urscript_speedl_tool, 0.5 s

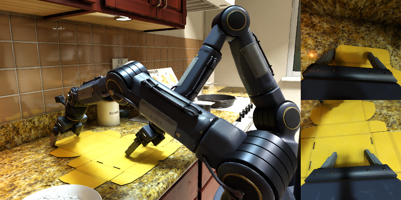R -54 323 794, -57 72 38, 55 0 83, 90. L -351 318 897, -45 81 37, 55 -8 83, 110. Base. Camera 341, 0 19 98, 100 2 0

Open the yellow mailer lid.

speedl(in_tool([0.000, 0.000, 0.000, 0.00, 0.00, 0.00]), a=5) # right
rq_move(47) # right
speedl(in_tool([0.000, 0.017, 0.003, -0.02, 0.00, 0.00]), a=5) # left
rq_move(0) # left
set_base([0.000, 0.000, 0.000])
